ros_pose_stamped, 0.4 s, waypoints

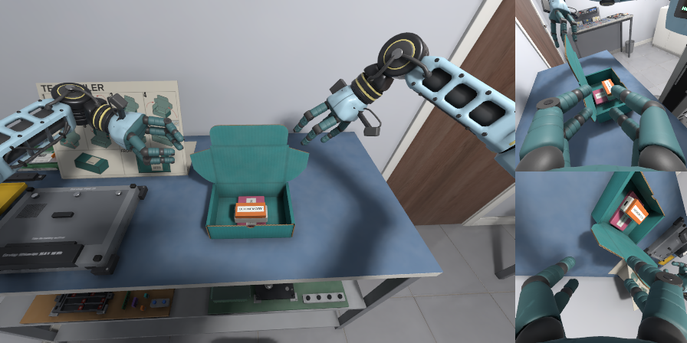R 574 -137 1073, 15 54 -83, -59 73 36, 69, tips 19 -43 131, 19 43 131, -19 43 131, -19 -42 132. L 520 195 1069, -19 -90 -40, -94 28 -18, 25, tips 19 21 131, 19 -20 131, -19 -20 131, -19 20 131. Base. Head 0 45. Camera 136 0 1378, 71 0 -71, 0 -100 0
right_pose: {position: {x: 0.5735, y: -0.1373, z: 1.0728}, orientation: {x: -0.277, y: 0.915, z: 0.245, w: 0.159}}
right_gripper: {position: 0.0694}
right_thumb: {thumb_x: 0.0185, thumb_y: -0.0426, thumb_z: 0.1313}
right_index: {index_x: 0.0186, index_y: 0.0430, index_z: 0.1313}
right_middle: {middle_x: -0.0186, middle_y: 0.0425, middle_z: 0.1315}
right_ring: {ring_x: -0.0186, ring_y: -0.0424, ring_z: 0.1316}
left_pose: {position: {x: 0.5199, y: 0.1946, z: 1.0685}, orientation: {x: 0.459, y: -0.698, z: 0.386, w: 0.390}}
left_gripper: {position: 0.0249}
left_thumb: {thumb_x: 0.0186, thumb_y: 0.0206, thumb_z: 0.1307}
left_index: {index_x: 0.0186, index_y: -0.0205, index_z: 0.1312}
left_middle: {middle_x: -0.0186, middle_y: -0.0203, middle_z: 0.1306}
left_ring: {ring_x: -0.0186, ring_y: 0.0199, ring_z: 0.1307}
base: {forward: 0.0000, left: 0.0000, turn_left: 0.000}
head: {pan: -0.001, tilt: 0.784}

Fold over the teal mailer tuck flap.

right_pose: {position: {x: 0.5737, y: -0.1372, z: 1.0726}, orientation: {x: -0.277, y: 0.916, z: 0.245, w: 0.159}}
right_gripper: {position: 0.0696}
right_thumb: {thumb_x: 0.0185, thumb_y: -0.0428, thumb_z: 0.1313}
right_index: {index_x: 0.0186, index_y: 0.0433, index_z: 0.1313}
right_middle: {middle_x: -0.0186, middle_y: 0.0429, middle_z: 0.1315}
right_ring: {ring_x: -0.0186, ring_y: -0.0428, ring_z: 0.1316}
left_pose: {position: {x: 0.5400, y: 0.1759, z: 1.0830}, orientation: {x: 0.527, y: -0.565, z: 0.449, w: 0.448}}
left_thumb: {thumb_x: 0.0186, thumb_y: 0.0208, thumb_z: 0.1308}
left_index: {index_x: 0.0186, index_y: -0.0195, index_z: 0.1302}
left_middle: {middle_x: -0.0186, middle_y: -0.0207, middle_z: 0.1307}
left_ring: {ring_x: -0.0186, ring_y: 0.0203, ring_z: 0.1308}
base: {forward: -0.0001, left: -0.0002, turn_left: 0.000}
head: {pan: -0.003, tilt: 0.783}
